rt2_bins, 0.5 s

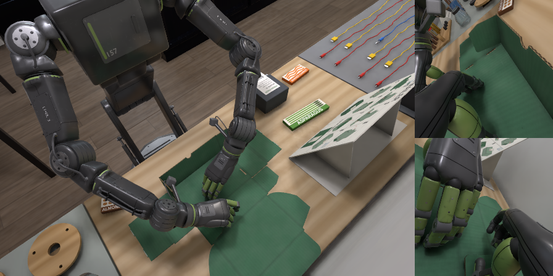R 586 -32 18, 11 25 -96, 40 88 27, 30, tips 16 16 107, 16 78 108, 6 44 75, -10 40 66, -22 39 60. L 477 24 15, 1 -3 -100, -14 99 -3, 96, tips 15 11 123, 21 -104 125, 4 -106 125, -12 -105 122, -28 -103 103. Base. Camera 819 -171 807, -52 28 -81, 60 80 -10

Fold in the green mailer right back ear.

0 128 103 158 123 131 136 176 128 128 128 128 128 128 128 128 128 128 128 128 128 128 128 128 128 128 128 128 128 25 127 127 128 128 128 128 128 129 128 128 128 128 128 128 128 128 128 128
